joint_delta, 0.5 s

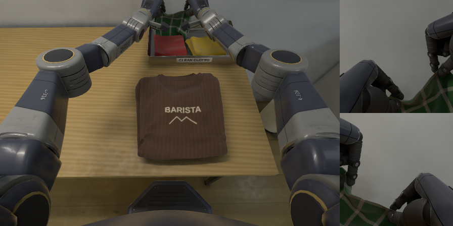R joints 4 77 -93 16 55 12 37, 866 -73 946, 70 29 -66, 64 16 75, 0, tips 14 38 125, 16 52 126, 6 45 63, -10 43 56, -22 41 51. L joints 2 77 -94 20 72 10 21, 854 29 947, 68 -32 -66, -64 18 -75, 0, tips 7 -40 124, 18 -49 125, 6 -45 63, -10 -43 56, -22 -42 50. Torso joints 517. Base. Head 0 60. Camera 102 0 1361, 49 0 -87, 0 -100 0

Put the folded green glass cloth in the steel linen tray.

R539466615588518446356501t502522492i504480492m500499501r500500500l501499500 L544422754609554423179500t510481494i503519491m500500500r500500500l500500500 B500500500 E500500
